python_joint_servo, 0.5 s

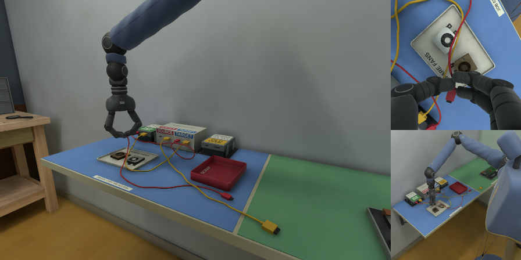R joints 99 35 -120 109 -66 -2 51, 702 -193 86, 0 -2 -100, -35 94 -2, 0, tips 0 -13 158, 15 3 159, -15 11 160. Torso joints 825. Base. Camera -88 -477 332, 97 -2 -26, -1 -100 2
arm.servo_j([1.724, 0.619, -2.091, 1.903, -1.149, -0.034, 0.891])
arm.gripper.move(0.000)
arm.move_thumb(0.000, -0.013, 0.158)
arm.move_index(0.015, 0.003, 0.159)
arm.move_middle(-0.015, 0.011, 0.160)
torso.move(0.825)
base.move(0.000, 0.000, 0.000)

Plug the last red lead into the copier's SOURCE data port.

arm.servo_j([1.705, 0.690, -2.078, 1.817, -1.167, -0.012, 1.114])
arm.move_thumb(0.000, -0.004, 0.153)
arm.move_index(0.015, -0.003, 0.155)
arm.move_middle(-0.015, 0.002, 0.156)
